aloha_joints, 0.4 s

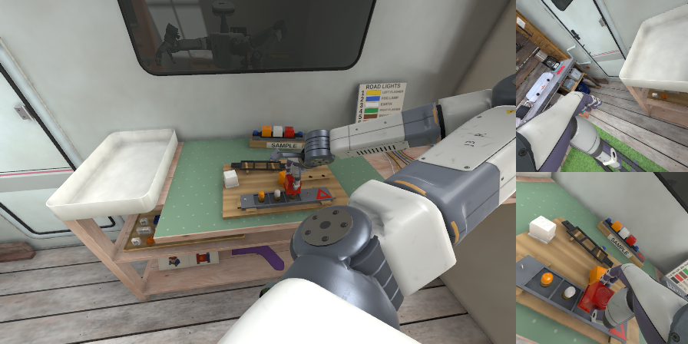R joints 54 131 -82 133 51 -45 81, 257 -574 104, 1 0 -100, 61 -79 0, 42, tips 15 18 124, 24 75 125, 6 75 125, -10 43 56, -22 42 51. L joints 89 14 -68 86 53 -97 62, 624 3 258, 0 0 -100, -100 0 0, 96, tips 15 12 123, 21 -106 124, 4 -106 125, -13 -107 122, -28 -104 102. Torso joints 650. Base. Head -59 39. Camera 93 -73 553, 40 -67 -62, -86 -52 0
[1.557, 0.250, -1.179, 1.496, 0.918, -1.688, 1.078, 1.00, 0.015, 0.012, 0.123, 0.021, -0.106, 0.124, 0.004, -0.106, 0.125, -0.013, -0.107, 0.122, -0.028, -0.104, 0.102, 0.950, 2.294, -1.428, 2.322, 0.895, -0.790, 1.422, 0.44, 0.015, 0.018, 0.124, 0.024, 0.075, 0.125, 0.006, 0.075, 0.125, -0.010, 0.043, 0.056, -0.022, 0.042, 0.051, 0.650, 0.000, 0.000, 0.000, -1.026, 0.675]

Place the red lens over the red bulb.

[1.558, 0.250, -1.179, 1.497, 0.917, -1.689, 1.079, 1.00, 0.015, 0.012, 0.123, 0.021, -0.106, 0.124, 0.004, -0.106, 0.125, -0.013, -0.107, 0.122, -0.028, -0.104, 0.102, 0.980, 2.264, -1.546, 2.312, 0.765, -0.752, 1.480, 0.28, 0.016, 0.033, 0.122, 0.023, 0.068, 0.124, 0.006, 0.068, 0.123, -0.010, 0.043, 0.056, -0.021, 0.042, 0.050, 0.650, 0.000, 0.000, 0.000, -1.026, 0.676]
